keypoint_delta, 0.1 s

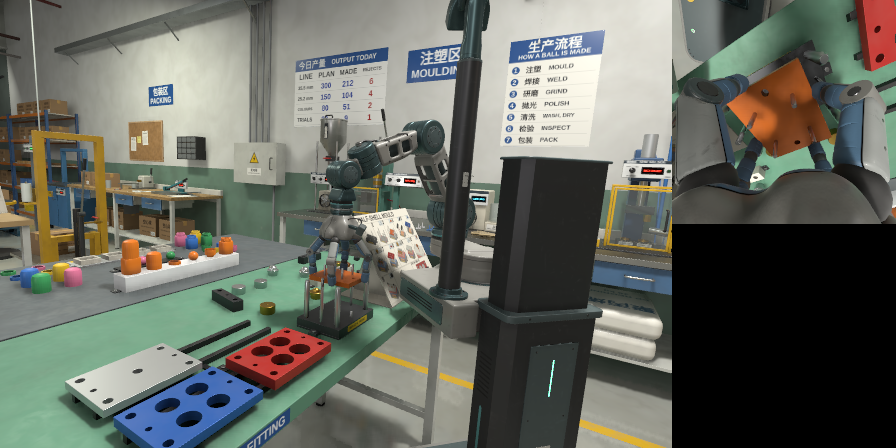R 18 272 953, 0 100 1, -97 -1 26, 119, tips 0 -71 158, 58 0 158, 0 68 158, -59 0 158. Base. Camera 1207, 1 15 99, 100 -5 0

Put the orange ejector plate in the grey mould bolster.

R500542501486500503514500497t500522499i463500491m500463495r536500491 B500500500
